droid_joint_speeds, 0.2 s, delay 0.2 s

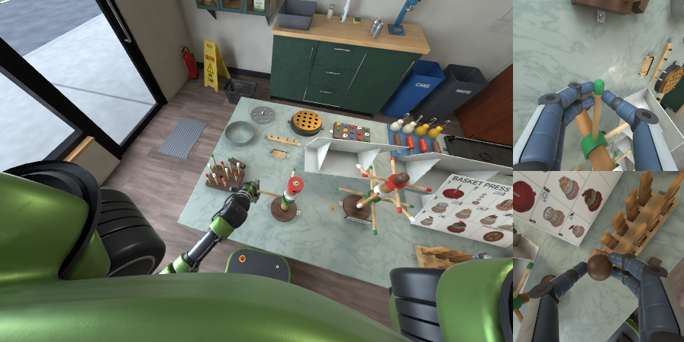R joints 88 25 80 67 -107 70, 268 -756 214, 51 -19 -84, -75 -57 -33, 28, tips 0 -23 145, 12 22 146, -12 23 146. L joints -31 -30 128 -33 -33 -138, 412 75 160, 47 -19 -86, 86 -8 50, 8, tips 0 12 145, 12 -14 147, -12 -12 146. Torso joints 729. Base. Camera 97 12 898, 49 10 -86, 20 -98 0

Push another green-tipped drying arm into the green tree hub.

[0.00, -0.01, 0.02, 0.00, 0.00, 0.01, 0.90, 0.000, 0.000, 0.000, 0.000, 0.000, 0.000, 0.000, 0.000, 0.000, -0.05, -0.05, 0.11, -0.02, -0.08, 0.02, 0.89, 0.000, 0.015, 0.001, 0.000, -0.014, 0.001, 0.000, -0.013, 0.000, 0.000, 0.000, 0.000, 0.00]
